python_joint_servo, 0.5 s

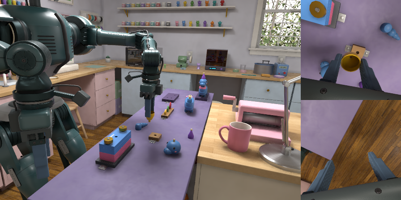R joints 87 77 -93 109 -93 84 -10, 404 -381 959, 1 0 -100, 68 -74 1, 70. L joints 88 23 -99 90 88 -80 -109, 473 71 926, 0 1 -100, -6 100 1, 37. Torso joints 429. Base. Camera 732 -670 1212, -31 90 -29, 94 34 3
right.servo_j([1.511, 1.337, -1.620, 1.910, -1.628, 1.471, -0.168])
right.gripper.move(0.070)
left.servo_j([1.528, 0.410, -1.733, 1.579, 1.528, -1.400, -1.907])
left.gripper.move(0.037)
torso.move(0.429)
base.move(0.000, 0.000, 0.000)

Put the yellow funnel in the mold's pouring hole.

right.servo_j([1.517, 1.338, -1.616, 1.911, -1.623, 1.480, -0.169])
left.servo_j([1.576, 0.173, -1.703, 1.608, 1.570, -1.449, -1.509])
left.gripper.move(0.032)
torso.move(0.425)
